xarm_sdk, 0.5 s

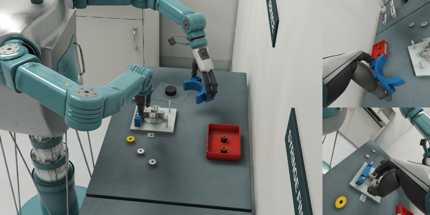R 391 -52 99, 1 0 -100, 8 100 0, 35, tips 15 22 124, 24 72 125, 6 72 125. L 582 84 115, 1 0 -100, -54 84 0, 96, tips 15 13 122, 21 -109 122, 4 -108 124. Base. Camera 600 -1296 1062, -9 79 -61, 99 12 0
right.set_servo_cartesian([390.9, -51.6, 98.9, -180.0, 0.4, 175.5])
right.set_gripper_position(313)
right.move_thumb(14.9, 21.8, 124.2)
right.move_index(23.9, 72.3, 125.2)
right.move_middle(6.5, 72.1, 124.9)
left.set_servo_cartesian([581.9, 84.4, 115.2, -179.9, 0.3, -147.2])
left.set_gripper_position(850)
left.move_thumb(14.8, 13.0, 122.3)
left.move_index(20.9, -109.3, 122.2)
left.move_middle(3.8, -108.5, 123.6)
base.move(0.0, 0.0, 0.0)

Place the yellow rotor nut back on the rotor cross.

right.set_servo_cartesian([359.7, -107.5, 79.9, -180.1, 0.2, 222.1])
right.set_gripper_position(315)
right.move_thumb(15.0, 21.8, 124.2)
right.move_index(23.9, 72.2, 125.2)
right.move_middle(6.5, 71.8, 125.1)
left.set_servo_cartesian([484.7, 15.5, 119.1, -180.1, 0.0, -174.6])
left.set_gripper_position(813)
left.move_thumb(15.9, -3.1, 126.3)
left.move_index(20.3, -96.7, 125.9)
left.move_middle(4.1, -101.6, 124.6)
